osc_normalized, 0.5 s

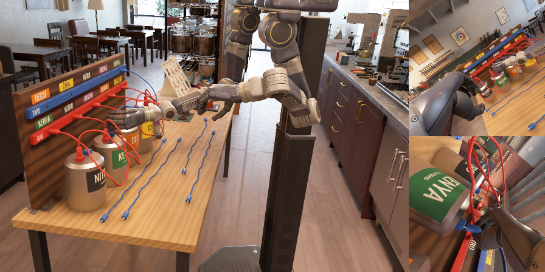R 636 -59 246, 95 -28 -11, 29 96 2, 0, tips 16 46 121, 20 60 126, 4 47 123, -12 49 122, -28 50 109. L 287 269 397, 37 -31 -88, -78 41 -47, 27, tips 15 -26 124, 21 -67 125, 4 -68 125, -13 -68 121, -27 -70 109. Base. Camera 447 1282 734, -13 -92 -37, -99 13 4

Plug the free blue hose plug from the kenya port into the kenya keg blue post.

[0.000, 0.002, -0.001, 0.000, 0.000, 0.000, 1.00, -0.020, -0.170, 0.068, 0.003, 0.125, 0.035, -0.002, 0.107, 0.027, -0.003, 0.087, 0.006, -0.007, 0.086, 0.006, 0.000, 0.000, 0.000, 0.000, 0.000, 0.000, 0.44, 0.000, 0.000, 0.000, 0.000, 0.000, 0.000, 0.000, 0.000, 0.000, 0.000, 0.000, 0.000, 0.000, 0.000, 0.000, 0.000, 0.000, 0.000]
